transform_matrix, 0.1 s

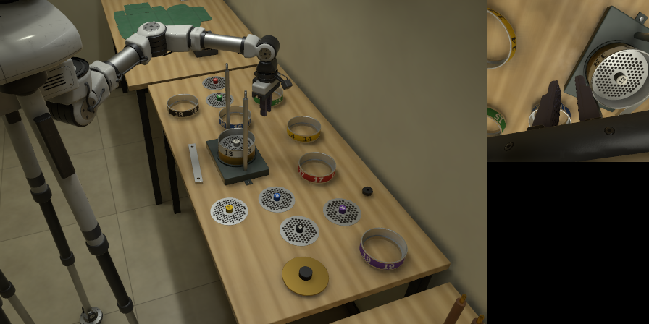R 807 -152 178, 0 -1 -100, -95 -32 0, 20. Base. Camera -81 -1079 1034, 49 58 -65, 76 -65 0
matrix: 0.320 -0.947 0.000 0.807 -0.947 -0.320 -0.011 -0.152 0.011 0.003 -1.000 0.178; gripper: 0.020
base: 0.000 0.000 0.000

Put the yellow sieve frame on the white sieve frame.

matrix: 0.321 -0.947 -0.008 0.809 -0.947 -0.320 -0.006 -0.153 0.003 0.009 -1.000 0.176
base: 0.041 0.000 0.000
